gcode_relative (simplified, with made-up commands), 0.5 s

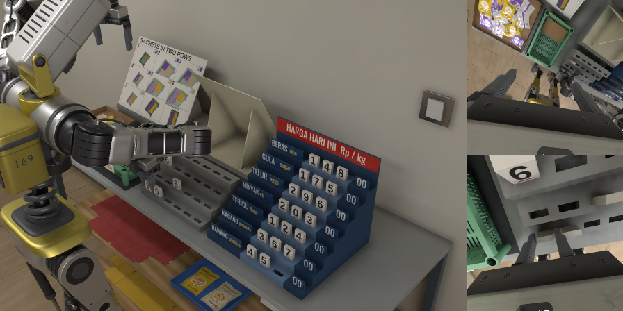R 345 32 48, 15 0 -99, 1 -100 0, 37. L 403 220 469, 0 0 -100, 30 -95 0, 110. Base. Camera -445 -1208 1043, 59 61 -53, 71 -70 -2

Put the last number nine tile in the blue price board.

T1 G91 G1 X0.0 Y0.1 Z-0.3 A0.0 B0.0 C-0.2 S18.9
